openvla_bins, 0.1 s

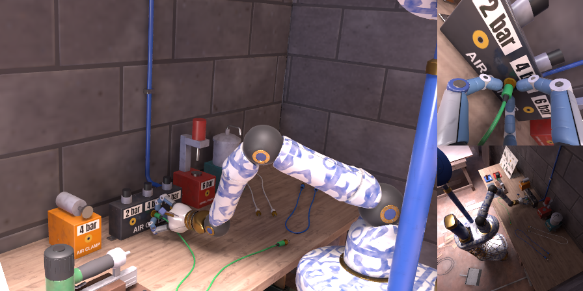R -196 217 1510, -77 -2 64, 50 -65 58, 27, tips 0 -23 132, 17 10 131, -19 10 132. Base. Camera 693, 6 -96 -28

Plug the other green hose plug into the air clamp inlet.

135 126 123 128 130 128 47 128 128 128 128 128 128 128 128 128 128 128 128
